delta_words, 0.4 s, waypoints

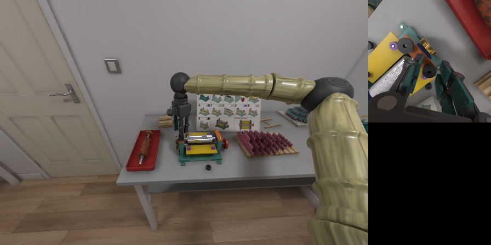R -16 376 513, -1 100 0, -58 -1 82, 34. Base. Camera 510, 0 55 83, 100 0 0

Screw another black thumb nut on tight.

R near 1 ccw 47 B500500500
